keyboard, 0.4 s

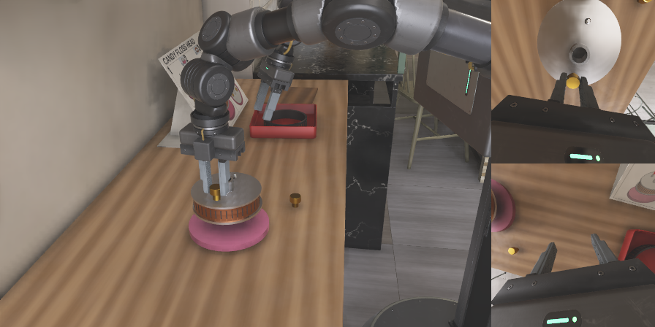R 25 413 1111, -33 94 -9, -27 0 96, 66. L -77 437 768, 0 100 0, 93 0 -36, 24. Base. Camera 562, -2 45 89, 100 5 0

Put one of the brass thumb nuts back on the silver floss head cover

L> d1 r1 e4 x24
